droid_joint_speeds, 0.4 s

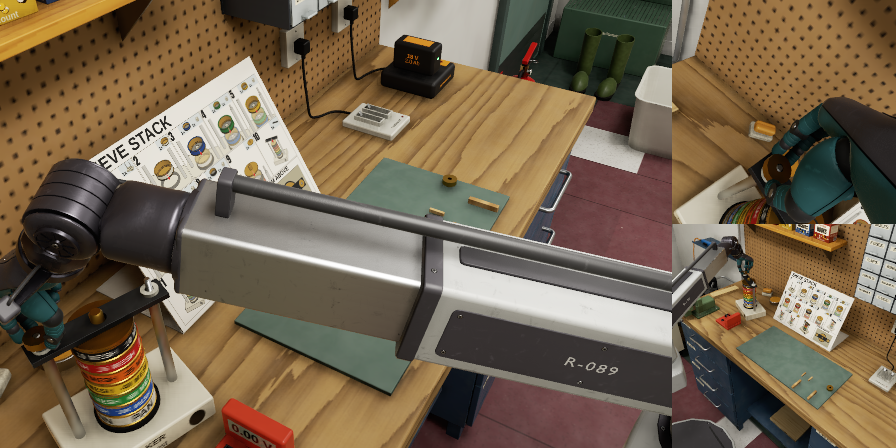R joints -30 101 180 -11 -66 20, 715 361 239, -2 0 -100, 98 20 -2, 23, tips 13 28 122, 23 67 123, 6 66 122, -8 30 72, -17 30 63. Torso joints 700. Base. Camera 166 541 794, 46 -62 -64, -80 -60 0

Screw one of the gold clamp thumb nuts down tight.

[-0.24, -0.04, 0.166, -0.89, -1.11, 2.21, 0.91, 0.000, 0.000, 0.000, 0.000, 0.000, 0.000, 0.000, 0.000, 0.000, 0.001, -0.003, -0.011, 0.001, 0.000, -0.008, 0.000, 0.000, 0.000, 0.000]
